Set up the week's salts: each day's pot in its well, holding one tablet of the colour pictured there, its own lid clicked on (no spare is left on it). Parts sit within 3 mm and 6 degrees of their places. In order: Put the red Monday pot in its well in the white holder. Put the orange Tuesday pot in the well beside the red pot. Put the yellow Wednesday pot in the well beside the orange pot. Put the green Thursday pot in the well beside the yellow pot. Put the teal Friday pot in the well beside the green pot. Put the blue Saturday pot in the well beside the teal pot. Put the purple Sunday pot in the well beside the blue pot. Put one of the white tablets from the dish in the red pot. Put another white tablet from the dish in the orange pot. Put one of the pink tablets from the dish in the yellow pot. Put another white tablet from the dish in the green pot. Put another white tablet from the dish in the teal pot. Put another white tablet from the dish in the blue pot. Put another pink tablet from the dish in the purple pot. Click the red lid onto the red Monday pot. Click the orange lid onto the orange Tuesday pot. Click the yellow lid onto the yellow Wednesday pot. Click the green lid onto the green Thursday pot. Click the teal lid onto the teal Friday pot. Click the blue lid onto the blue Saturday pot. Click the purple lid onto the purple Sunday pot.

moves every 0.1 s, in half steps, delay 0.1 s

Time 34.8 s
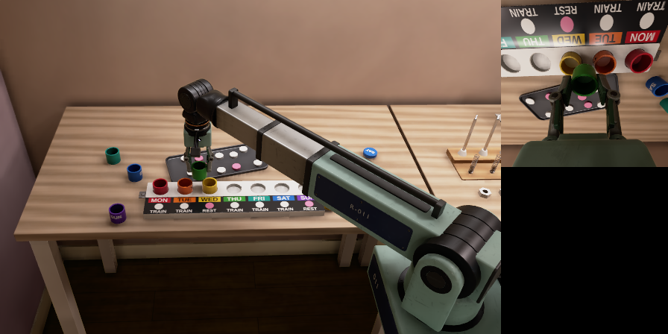C540 R475726518500600500400500495041e493669501

R613526496
R579534499
R544530498
R521518500
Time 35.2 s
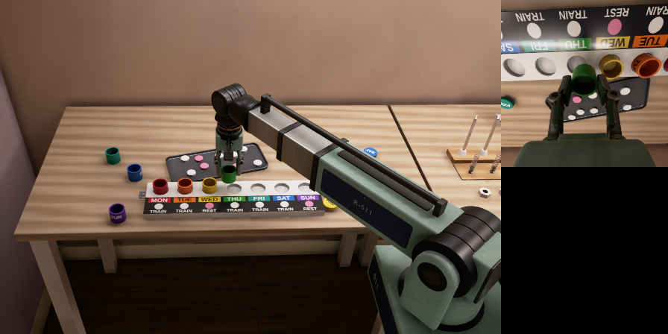C540 R494729518500600500400500495041e510671499

hold
hold
hold
hold
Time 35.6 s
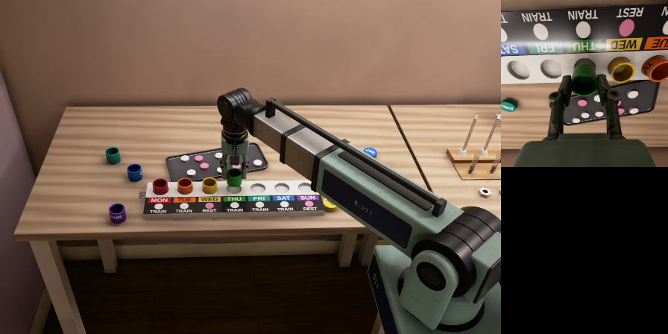C540 R497731518500600500400500495041e512673498

R498518499
R498536499
R498546499
R500544500
R500534500
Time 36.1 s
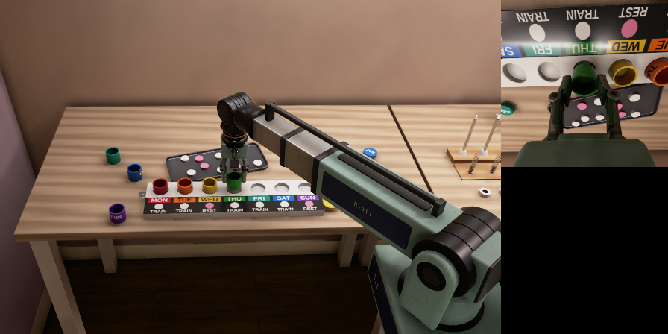C540 R496735518500600500400500495041e512677498

R500524500500500500513
R500514500
hold
hold
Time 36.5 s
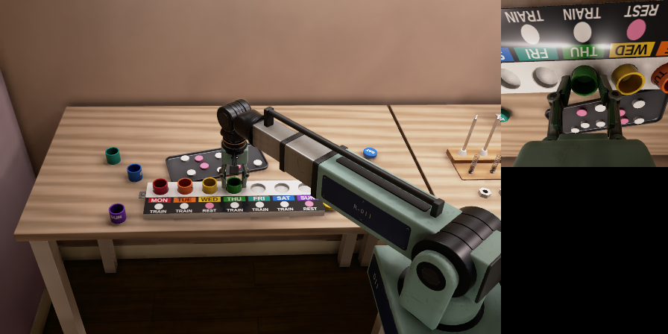C540 R496739518500600500400500495052e512681498

hold
hold
R500480500
R496460502
R477436509
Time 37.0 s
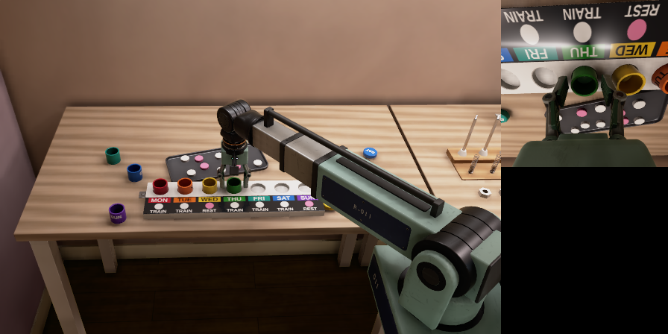C540 R496739518500600500400500495054e512680498

R451428519500500500507
R416442532
R390466544
R372488550
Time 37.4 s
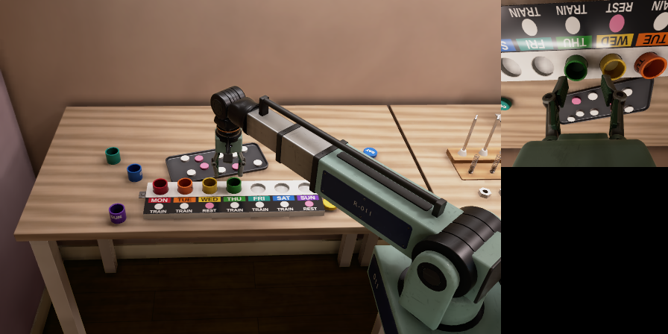C540 R491729520500600500400500495055e507672501

R364498553
R361502554
R361504554
R361506554
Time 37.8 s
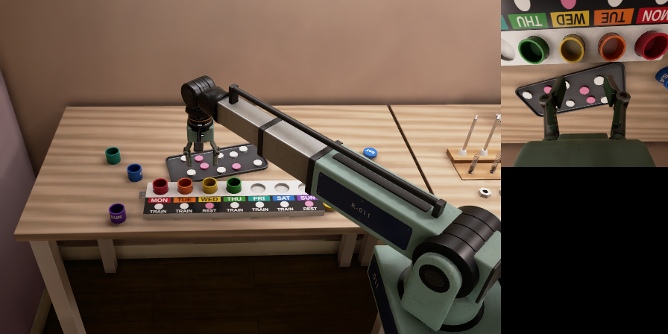C540 R471728528500600500400500495061e488671510

R361506554
R361504554
R361504554
R361504554
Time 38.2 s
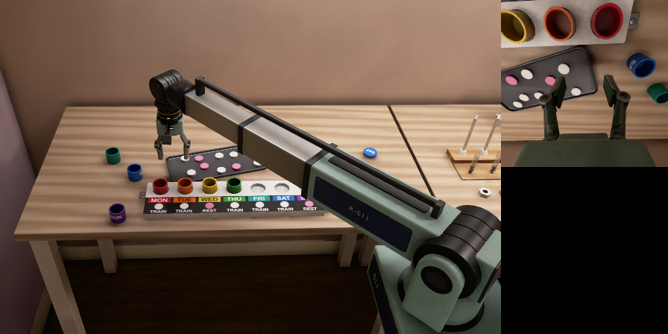C540 R449729536501600500400501495061e467672519

R361504554
R361504554
R361504554
R364508550
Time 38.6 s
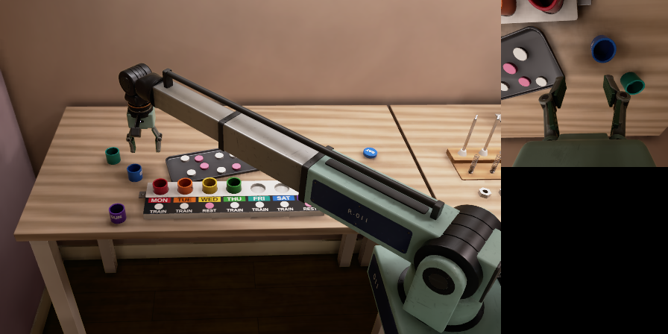C540 R428729544500600500400500495061e446672528

R372512550
R393518541
R419522531
R451518519
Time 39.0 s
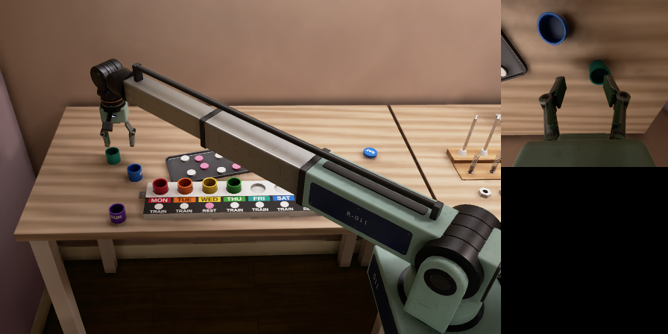C540 R408731552501600500400500495061e427674536

hold
hold
hold
hold
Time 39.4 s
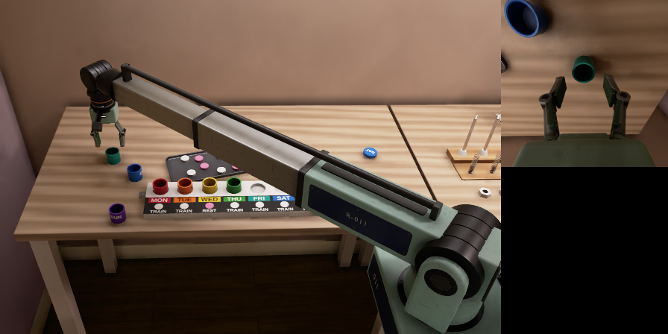C540 R402733554500600500400500495061e421676539

R505500507
R507500511
R507500514
hold
hold
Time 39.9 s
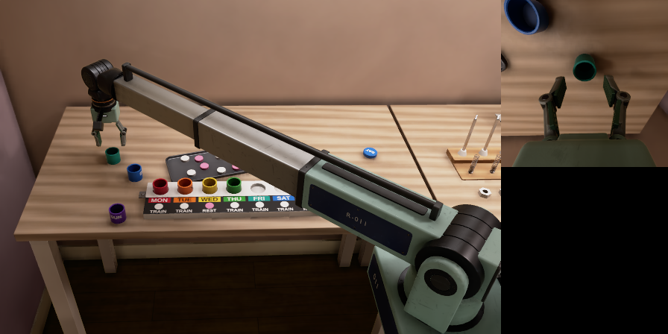C540 R403733556500600500400500495061e422676540

hold
hold
R499528492
R498552483
R497558482
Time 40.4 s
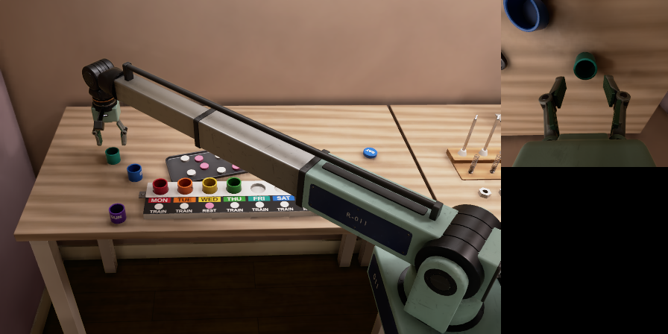C540 R403734556500600500400500495061e422676540

R499544489
R499522494
R501510498
hold
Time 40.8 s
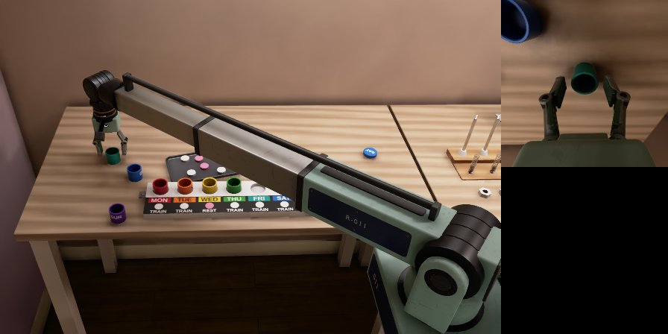C540 R402741554500600500400500495061e422683538

R500502500500500500474
hold
hold
hold
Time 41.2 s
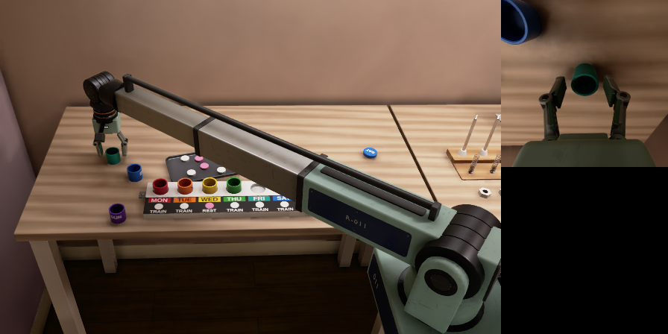C540 R402742554500600500400500495058e422683538

hold
hold
R500500500500500500492
hold
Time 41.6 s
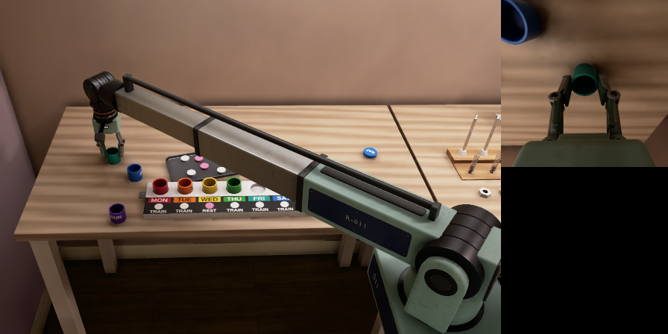C540 R402742554500600500400500495041e422683538

hold
R506482499
R515462494
R543442486
R575436476
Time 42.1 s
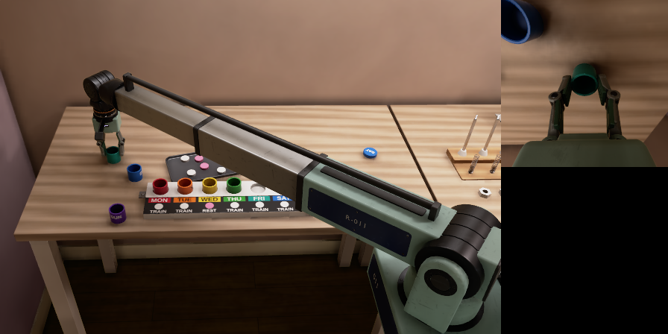C540 R403740554500600500400500495041e422682538

R606446466
R627462460
R637476455
R639484455
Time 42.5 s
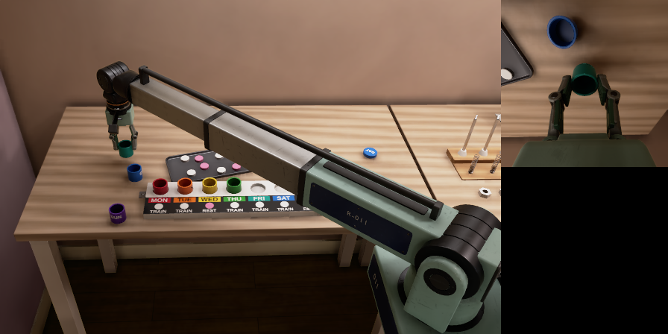C540 R417731549500600500400500495041e436674533

R642488455
R642492455
R643492453
R645492454
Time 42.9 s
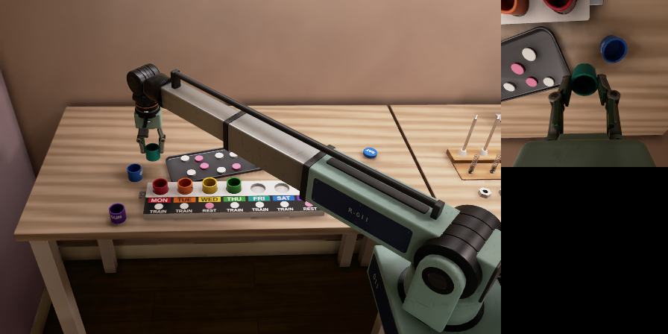C540 R438729542500600500400500495041e457672525

R645492454
R642492455
R642492455
R642492455
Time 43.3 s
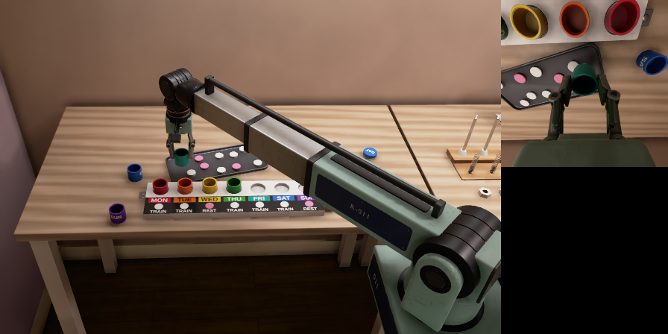C540 R461728535500600500400500495041e478671517

R644492456
R643492453
R642492455
R642494455
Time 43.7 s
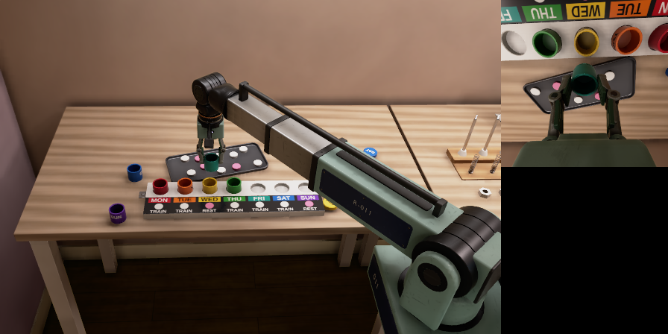C540 R483727529500600500400500495041e499670510

R641500456
R632510457
R605522465
R575532476
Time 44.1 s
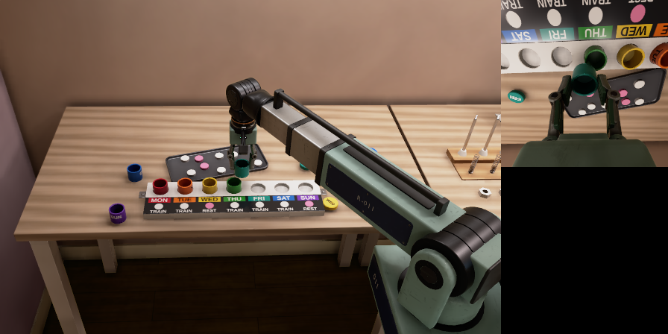C540 R504726522500600500400500495041e519670501

R542528488
R521518494
hold
hold
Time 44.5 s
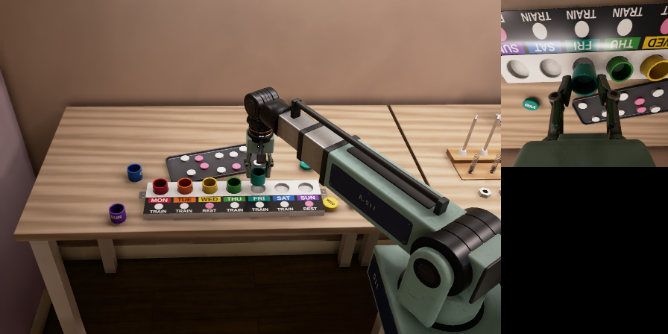C540 R514730519500600500400500495041e528673498

hold
hold
R499518502
R499536502
R499548502
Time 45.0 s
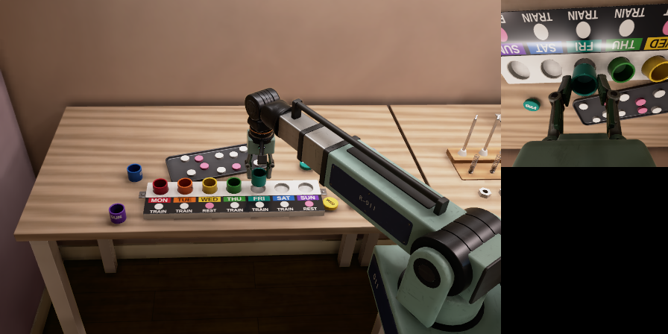C540 R514731518500600500400500495041e528674498

R500546500
R500534500
R500524500500500500513
hold
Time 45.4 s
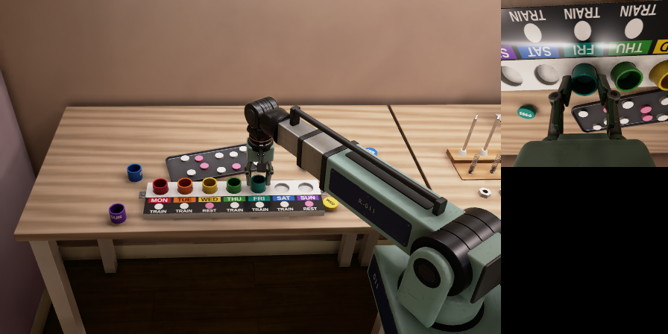C540 R514738519500600500400500495041e528679498

R500506500
hold
hold
hold
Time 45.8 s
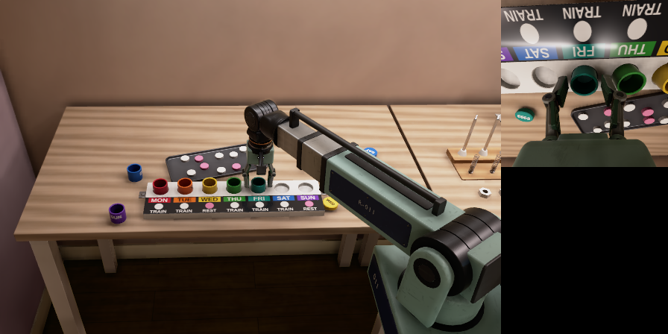C540 R514740519500600500400500495054e528681498

R500480500
R494458501
R473436504
R444426508500500500507
R406444515
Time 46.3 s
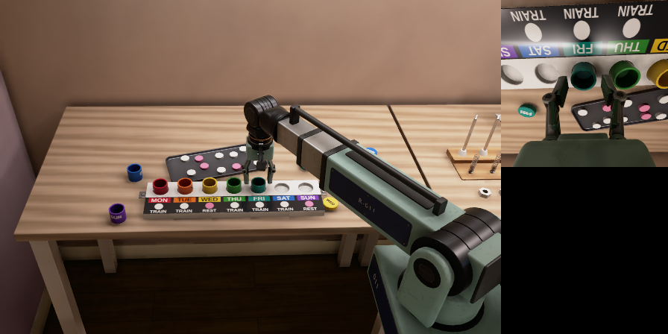C540 R513735519500600500400500495054e527677498

R378468521
R360490524
R353500526
R350502526
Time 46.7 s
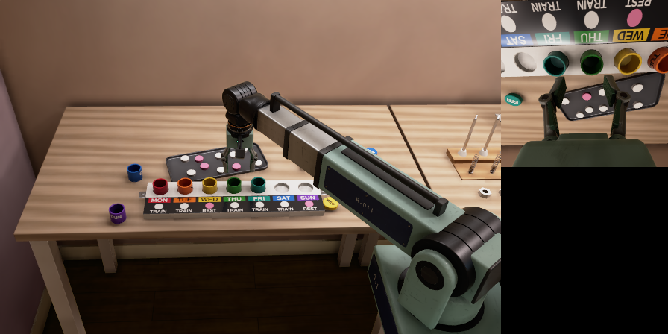C540 R497728521500600500400500495061e512671502

R350504526
R350504526
R350506526
R349506525
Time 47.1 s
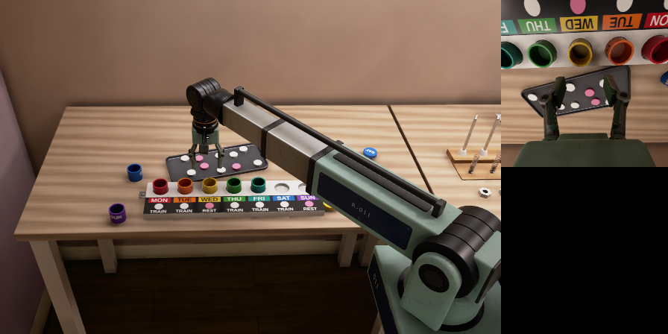C540 R474728526501600500400501495061e491671507

R349506525
R350504526
R350504526
R353506526
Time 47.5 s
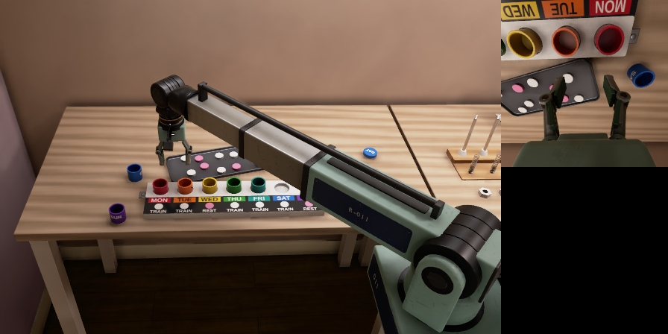C540 R451729530501600500400501495061e469672513

R360512524
R384518520
R412522515
R447518508
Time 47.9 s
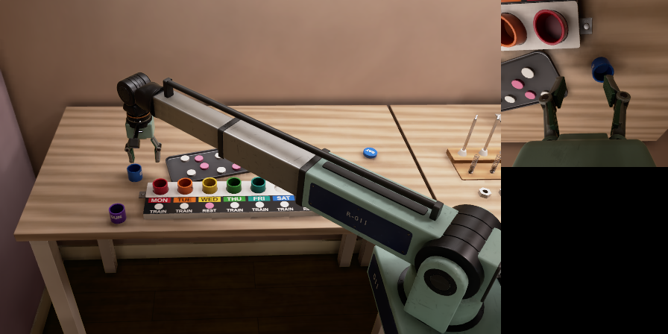C540 R429731533501600500400501495061e448674518

R473512504
hold
hold
hold
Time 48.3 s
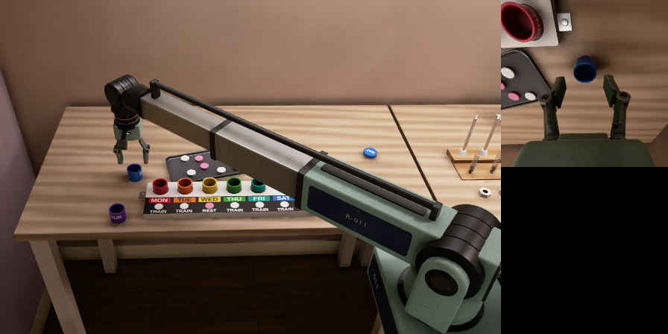C540 R423733534500600500400500495061e442676519

hold
R500528497
R499552494
R499558494
R500544497
